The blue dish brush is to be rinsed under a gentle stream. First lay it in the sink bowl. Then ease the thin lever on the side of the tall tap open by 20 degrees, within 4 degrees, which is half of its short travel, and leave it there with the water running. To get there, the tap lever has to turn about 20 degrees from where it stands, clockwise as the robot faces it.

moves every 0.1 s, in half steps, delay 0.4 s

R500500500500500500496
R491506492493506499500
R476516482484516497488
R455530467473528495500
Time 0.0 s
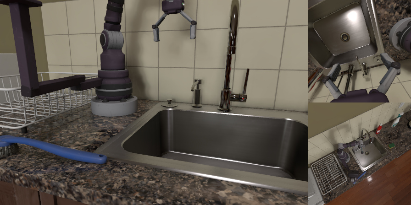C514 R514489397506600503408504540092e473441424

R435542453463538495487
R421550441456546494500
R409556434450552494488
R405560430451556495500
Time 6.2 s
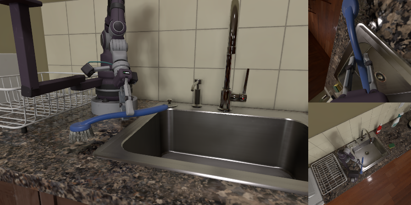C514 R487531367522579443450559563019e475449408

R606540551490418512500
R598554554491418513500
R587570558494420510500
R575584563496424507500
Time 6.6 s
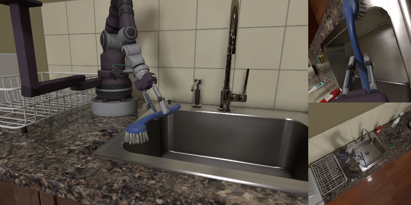C514 R506534375542578454424558530019e479451407

R558598565500430506500
R545606564502434504500
R535610564503440503500
R529612564503444503500
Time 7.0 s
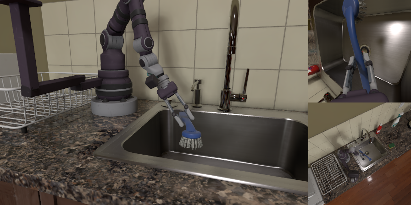C514 R523542383554580473416553488019e487459403

R523610559504450501500
R518606552504456501500
R511590536504468501500
R506574524502480501500
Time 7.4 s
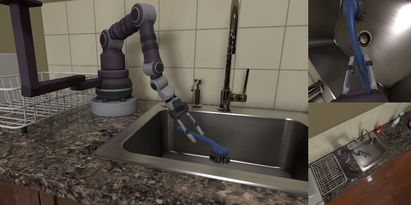C514 R532559394558581495425551457019e494475399

R501554511
R500540506
R499522502500498500500
R500510500
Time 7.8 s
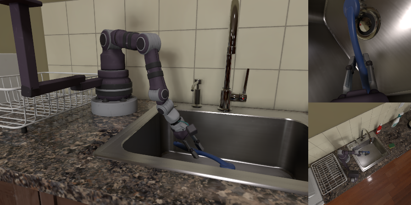C514 R536577402557582512438551440019e496493400

hold
hold
hold
R500502500500500500516
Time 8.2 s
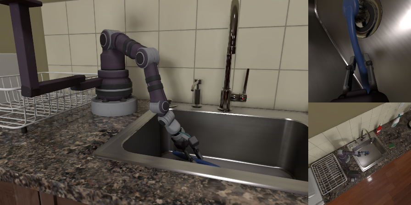C514 R536584404556582514441551438019e495502402

hold
R500500500
hold
hold
hold
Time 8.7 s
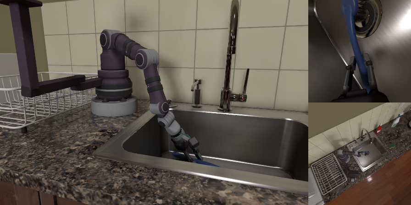C514 R536585404556582514441552438019e495502402

R497492497500500500507
R494478495
R493458486499498502500
R497438479496494502500
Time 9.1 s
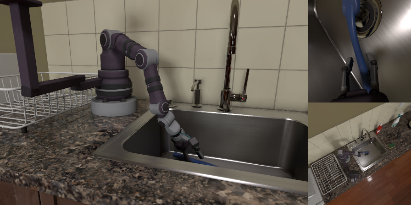C514 R536585404556582514441551438035e495502402

R512424471492486504500
R533416465486476504500
R551410462477464502500
R565404463469456497500
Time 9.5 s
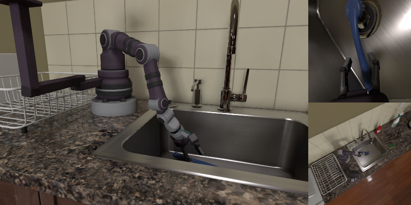C514 R535581403556582514441551437042e495499401

R562398474461450488497
R554392486456446478500
R540388500452446470496
R529386512453446465500
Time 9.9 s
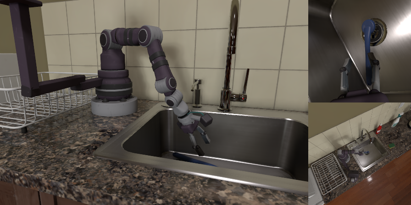C514 R540566397552584515451544425042e498487401

R527386523457450464500
R531388534465452467500
R541394545471456473497
R548400551478462479500
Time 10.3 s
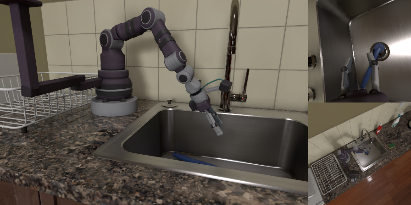C514 R549548394558581510481525405038e499475405

R554406557485466484500
R558412562489470488500
R558420562494474492500
R556430561497478495500
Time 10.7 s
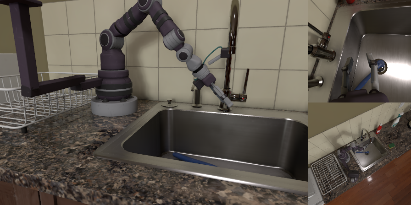C514 R554530400569572512511506401035e497462411

R548440551500482497497
R540452542498486499500
R528468529
R517482517
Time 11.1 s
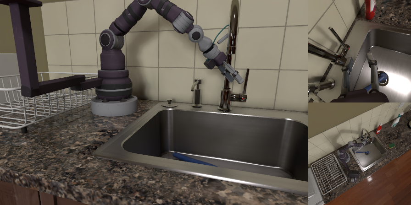C514 R564515410571568519528498404035e496457416

R506494508501498498500
R502498501
hold
hold
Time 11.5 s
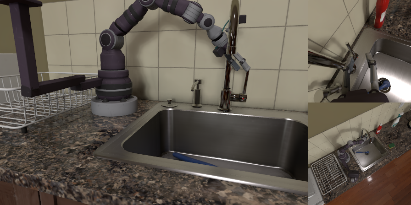C514 R570507417569568524535497406032e497457419

hold
hold
R509506511503498500500
R519512521506496500500
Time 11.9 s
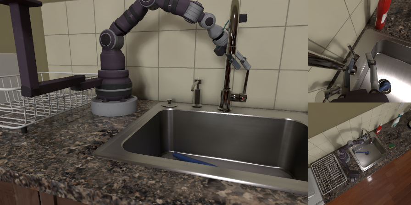C514 R571507417569568525535498407032e498457419

R531520534510492498500
R539524541513492498496
R540526542511492499500
R536526538508494499493
R527522530
R517518523
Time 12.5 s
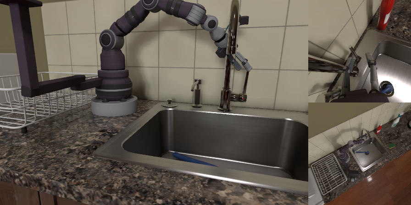C514 R573509420569567528537500407032e500460419

R510510513
R505506507
hold
R500500500500500500482
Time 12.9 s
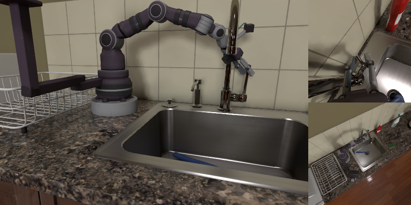C514 R580513427568565534541505409025e504468419

R500500500
hold
hold
hold
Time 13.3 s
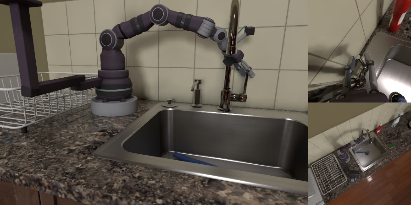C514 R581514428568564534541505409025e505469419

hold
hold
hold
hold
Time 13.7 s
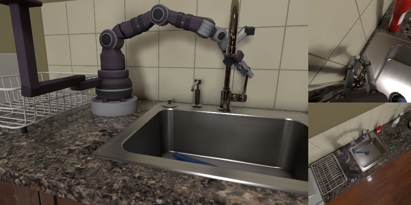C514 R581514428568565534541505409011e505469419

hold
R498500496504502501500
R496500492507506504500
R495500485515512507500
R494502479519518511500
R492504475522522514500
R491504474525526514500
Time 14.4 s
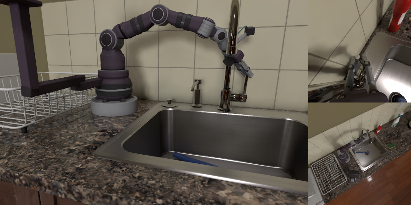C514 R581514428568564534541505409011e505469419

R492506472527526515500
R492506475527526515500
R493506478524524515500
R494506482521520512500
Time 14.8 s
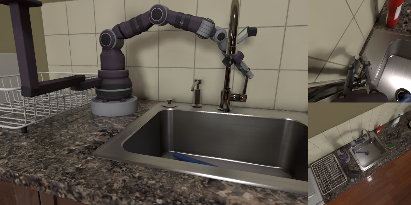C514 R580514426568564535532516407011e505469418

hold
R496504492509508505500
R498502496
hold
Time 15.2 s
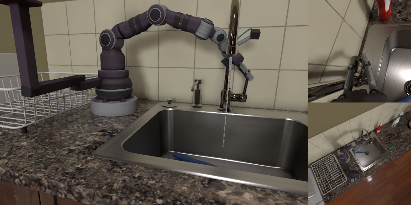C514 R579515422569564534518531407011e504470415

hold
R500500500500500500500
hold
hold
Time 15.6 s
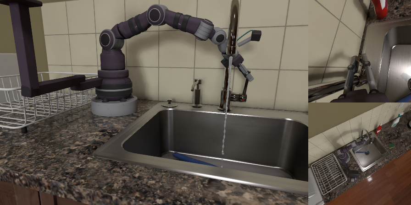C514 R579516421569564535513536408011e503470414

hold
R500500500500500500517
hold
hold
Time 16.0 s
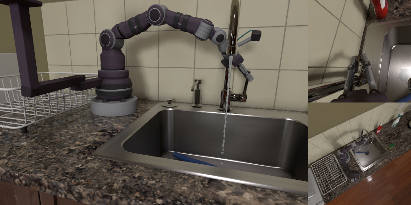C514 R579516421569564534513536408011e503470414

hold
hold
hold
hold
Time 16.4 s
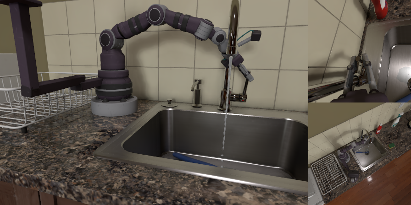C514 R579516421569564534513536407017e503470414

R494496495
R487490491502500501500
R475480486
R463472485500502503504
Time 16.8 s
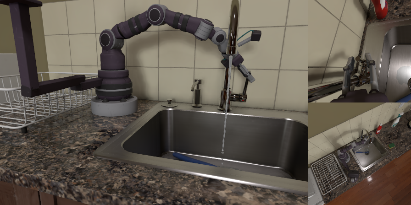C514 R579516421569564534513536407028e503470414

R448462484
R432458484497502503519
R415464488497500503500
R404476492498500506529
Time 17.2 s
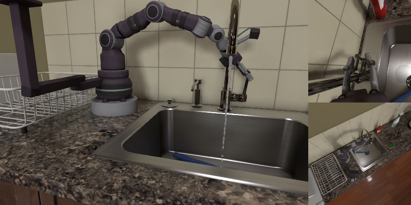C514 R576514420569564535513536408028e502468414

R403492497498500509500
R409504499498500509523
R423510501498498509500
R439512501499498507500
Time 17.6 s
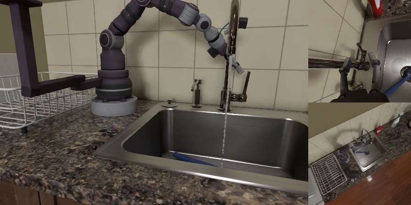C514 R564507417568565533511535407049e495457414

R460510500
hold
hold
hold
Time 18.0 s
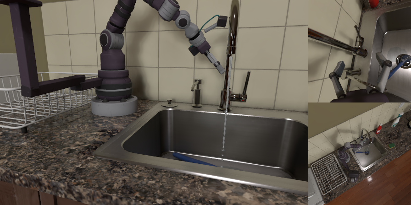C514 R550507417565569532510534407076e486449417

hold
hold
hold
hold
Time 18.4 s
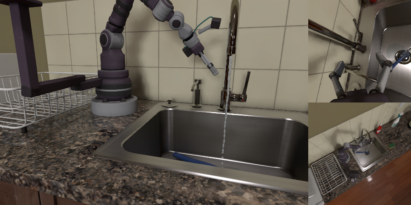C514 R546508417564570533510535407076e484447417

hold
hold
hold
hold
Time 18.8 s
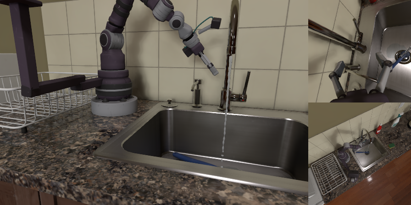C514 R546508417564570533510535407076e484447417

hold
hold
hold
hold
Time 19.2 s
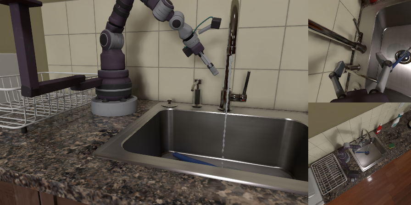C514 R546508417564570533510535407076e484447417

hold
hold
hold
hold
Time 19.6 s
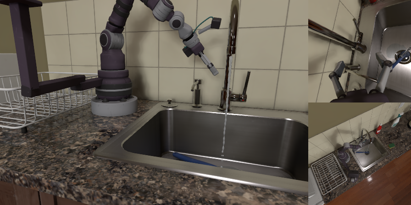C514 R546508417564570533510535407076e484447417

hold
hold
hold
hold
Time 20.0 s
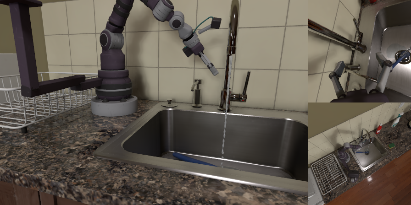C514 R546508417564570533510535407076e484447417

hold
hold
hold
hold
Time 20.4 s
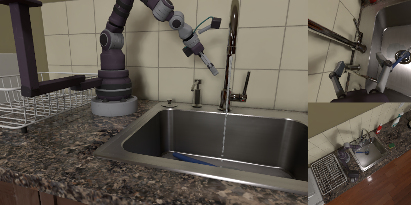C514 R546508417564570533510535407076e484447417

hold
hold
hold
hold
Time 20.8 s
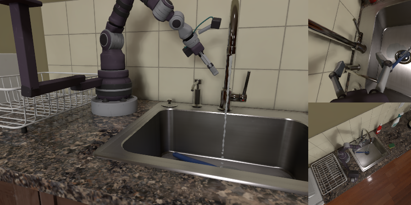C514 R546508417564570533510535407076e484447417

hold
hold
hold
hold
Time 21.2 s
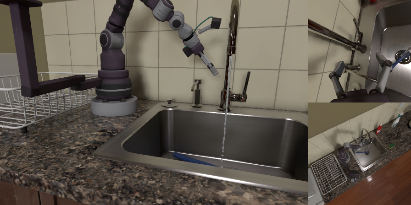C514 R546508417564570533510535407076e484447417

hold
hold
hold
hold
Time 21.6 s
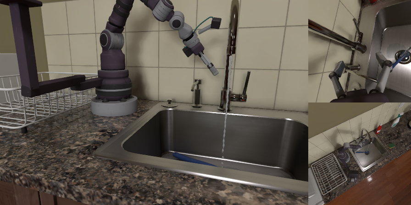C514 R546508417564570533510535407076e484447417

hold
hold
hold
hold
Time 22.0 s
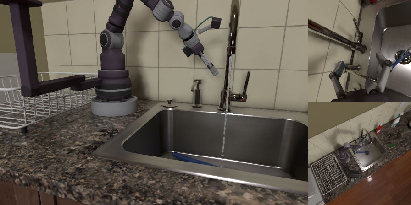C514 R546508417564570533510535407076e484447417

hold
hold
hold
hold
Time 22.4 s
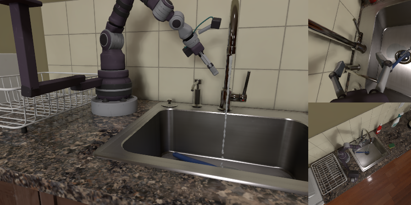C514 R546508417564570533510535407076e484447417

hold
hold
hold
hold
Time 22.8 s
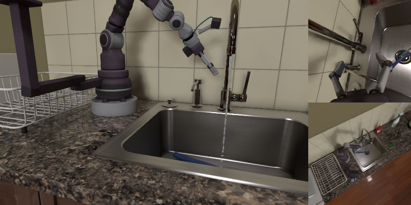C514 R546508417564570533510535407076e484447417

hold
hold
hold
hold
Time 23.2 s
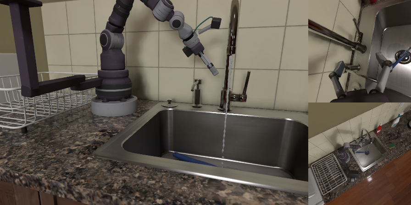C514 R546508417564570533510535407076e484447417

done
